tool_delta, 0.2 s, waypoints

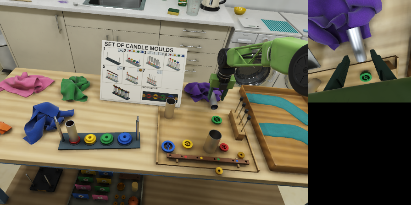R 372 704 809, 0 100 1, 100 0 -4, 58. Base. Camera 760, 5 68 73, 100 -8 0

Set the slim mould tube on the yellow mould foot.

R501500511501501500500 B500500500
